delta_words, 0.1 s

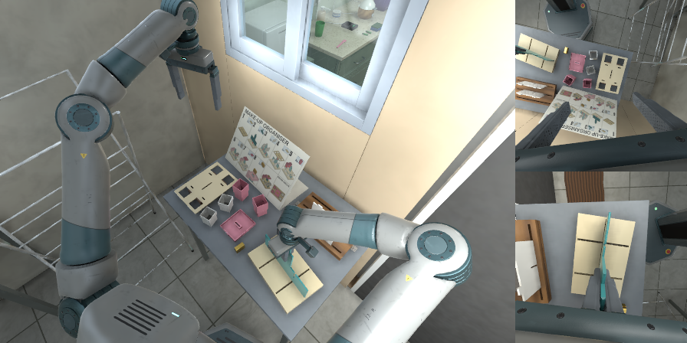R 85 933 354, 0 100 0, -83 0 -55, 5. L -195 538 716, 0 100 0, -91 0 42, 128. Base. Camera 1088, -1 79 62, 100 2 0

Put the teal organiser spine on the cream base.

R down 7 tipaway 0 close 5 L right 0 B500500500
